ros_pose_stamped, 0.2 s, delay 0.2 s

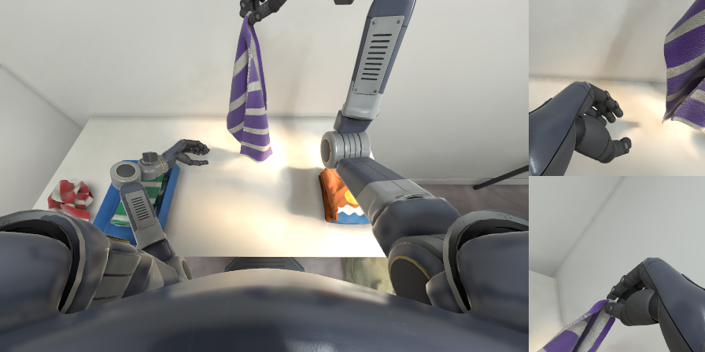R 526 27 517, 28 57 -78, 34 70 63, 0, tips 17 39 125, 21 55 127, 4 50 125, -13 47 122, -28 49 109. L 461 215 136, 12 -78 -61, -99 -5 -13, 32, tips 15 -24 125, 21 -70 125, 4 -70 126, -13 -71 122, -27 -72 109. Base. Head 0 62. Camera 98 1 666, 47 0 -88, 0 -100 0
right_pose: {position: {x: 0.5265, y: 0.0267, z: 0.5172}, orientation: {x: 0.213, y: 0.918, z: 0.327, w: 0.076}}
right_gripper: {position: 0.0000}
right_thumb: {thumb_x: 0.0165, thumb_y: 0.0391, thumb_z: 0.1254}
right_index: {index_x: 0.0211, index_y: 0.0547, index_z: 0.1265}
right_middle: {middle_x: 0.0038, middle_y: 0.0499, middle_z: 0.1255}
right_ring: {ring_x: -0.0126, ring_y: 0.0466, ring_z: 0.1219}
right_little: {little_x: -0.0275, little_y: 0.0493, little_z: 0.1094}
left_pose: {position: {x: 0.4608, y: 0.2153, z: 0.1362}, orientation: {x: 0.633, y: -0.637, z: 0.356, w: 0.258}}
left_gripper: {position: 0.0315}
left_thumb: {thumb_x: 0.0151, thumb_y: -0.0236, thumb_z: 0.1246}
left_index: {index_x: 0.0210, index_y: -0.0704, index_z: 0.1252}
left_middle: {middle_x: 0.0038, middle_y: -0.0699, middle_z: 0.1256}
left_ring: {ring_x: -0.0128, ring_y: -0.0706, ring_z: 0.1217}
left_little: {little_x: -0.0274, little_y: -0.0725, little_z: 0.1090}
base: {forward: 0.0000, left: 0.0000, turn_left: 0.000}
head: {pan: -0.001, tilt: 1.081}

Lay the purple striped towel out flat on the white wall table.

right_pose: {position: {x: 0.5220, y: 0.0204, z: 0.5175}, orientation: {x: 0.176, y: 0.928, z: 0.321, w: 0.064}}
right_thumb: {thumb_x: 0.0174, thumb_y: 0.0608, thumb_z: 0.1170}
right_index: {index_x: 0.0205, index_y: 0.0411, index_z: 0.1212}
right_middle: {middle_x: 0.0045, middle_y: 0.0441, middle_z: 0.1226}
right_ring: {ring_x: -0.0126, ring_y: 0.0465, ring_z: 0.1219}
right_little: {little_x: -0.0275, little_y: 0.0498, little_z: 0.1094}
left_pose: {position: {x: 0.4561, y: 0.1931, z: 0.1407}, orientation: {x: 0.626, y: -0.605, z: 0.383, w: 0.308}}
left_gripper: {position: 0.0319}
left_thumb: {thumb_x: 0.0152, thumb_y: -0.0234, thumb_z: 0.1247}
left_index: {index_x: 0.0210, index_y: -0.0698, index_z: 0.1258}
left_middle: {middle_x: 0.0039, middle_y: -0.0700, middle_z: 0.1256}
left_little: {little_x: -0.0273, little_y: -0.0727, little_z: 0.1090}
